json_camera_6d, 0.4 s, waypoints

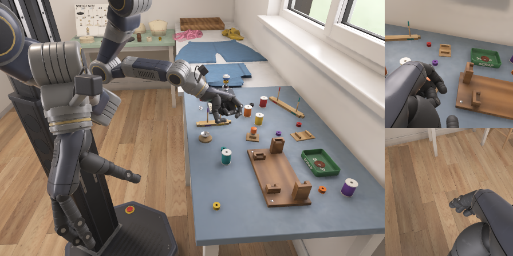R -130 129 409, 56 69 45, -51 72 -47, 96, tips 15 -12 123, 21 106 124, 4 106 125, -13 107 122, -28 104 102. L 131 -22 848, 35 94 -5, -86 30 -42, 22, tips 16 -21 106, 17 -72 108, 6 -44 74, -10 -40 66, -21 -39 60. Base. Camera 591, -1 -82 -57
{"right": {"position": [-0.130, 0.129, 0.409], "rotation": [0.652, -0.039, -0.758, -0.507, 0.721, -0.473], "gripper": 0.096, "thumb": [0.015, -0.012, 0.123], "index": [0.021, 0.106, 0.124], "middle": [0.004, 0.106, 0.125], "ring": [-0.013, 0.107, 0.122], "little": [-0.028, 0.104, 0.102]}, "left": {"position": [0.131, -0.022, 0.848], "rotation": [0.378, -0.185, -0.907, -0.858, 0.299, -0.418], "gripper": 0.022, "thumb": [0.016, -0.021, 0.106], "index": [0.017, -0.072, 0.108], "middle": [0.006, -0.044, 0.074], "ring": [-0.010, -0.040, 0.066], "little": [-0.021, -0.039, 0.060]}, "base": [0.000, 0.000, 0.000]}

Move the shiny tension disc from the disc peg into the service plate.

{"right": {"position": [-0.134, 0.124, 0.411], "rotation": [0.650, -0.044, -0.759, -0.506, 0.720, -0.474], "gripper": 0.096, "thumb": [0.015, -0.012, 0.123], "index": [0.021, 0.106, 0.124], "middle": [0.004, 0.106, 0.125], "ring": [-0.013, 0.107, 0.122], "little": [-0.028, 0.104, 0.102]}, "left": {"position": [0.128, -0.026, 0.850], "rotation": [0.375, -0.190, -0.908, -0.858, 0.300, -0.417], "gripper": 0.022, "thumb": [0.016, -0.021, 0.106], "index": [0.017, -0.072, 0.108], "middle": [0.006, -0.044, 0.074], "ring": [-0.010, -0.040, 0.066], "little": [-0.022, -0.040, 0.059]}, "base": [-0.094, 0.039, 0.000]}
